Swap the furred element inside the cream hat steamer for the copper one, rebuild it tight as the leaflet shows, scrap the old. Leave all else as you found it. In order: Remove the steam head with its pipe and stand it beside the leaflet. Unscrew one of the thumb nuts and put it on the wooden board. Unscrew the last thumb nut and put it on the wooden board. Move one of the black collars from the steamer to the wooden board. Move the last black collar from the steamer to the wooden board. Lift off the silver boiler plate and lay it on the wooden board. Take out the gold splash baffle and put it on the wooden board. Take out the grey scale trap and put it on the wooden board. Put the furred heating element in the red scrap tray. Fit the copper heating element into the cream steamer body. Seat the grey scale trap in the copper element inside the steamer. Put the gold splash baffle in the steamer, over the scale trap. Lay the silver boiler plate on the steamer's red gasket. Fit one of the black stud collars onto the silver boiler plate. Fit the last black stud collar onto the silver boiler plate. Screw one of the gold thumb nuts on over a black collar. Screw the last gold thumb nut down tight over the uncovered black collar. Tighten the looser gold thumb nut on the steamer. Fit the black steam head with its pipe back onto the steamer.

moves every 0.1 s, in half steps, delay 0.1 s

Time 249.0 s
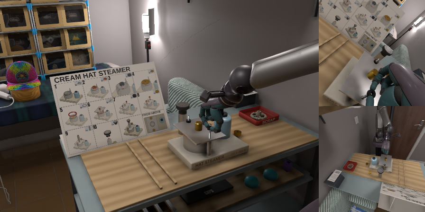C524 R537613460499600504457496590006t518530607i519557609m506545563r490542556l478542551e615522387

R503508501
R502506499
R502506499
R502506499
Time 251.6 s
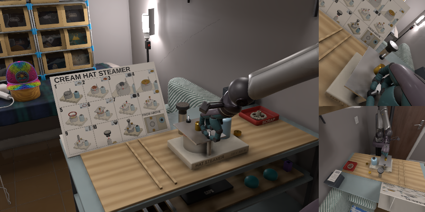C524 R537621460499600504457496590006t517530606i519557609m506545563r490543556l478542551e610522388

hold
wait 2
Rt499501499i500496498
Rt500501500i500499500
Rt500498500i500502500
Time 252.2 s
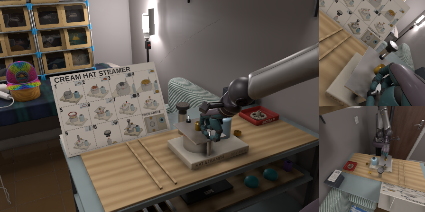C524 R537621460499600504457496590007t517530607i519557609m506545563r490543556l478542551e610522388

Rt500496501i500504500
Rt499492501i499511499m500500502r500499501l500499501
Rt500494500m500499505r500498504l501498504
Rt500498499i499506499m500500506r500499503l500499503
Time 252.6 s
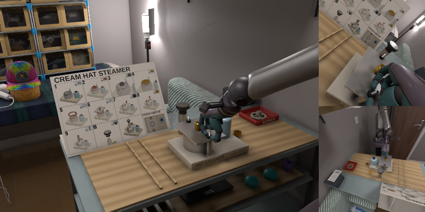C524 R537621460499600504457496590013t517526607i519562609m506545563r490543556l478542551e610522388

Rt501503499m500500506r500499507l501498505
R503494501i499501500m500500506r500499505l500500503
R504480500m500499505r500499505l500500503
R504462500i499501500l500500502
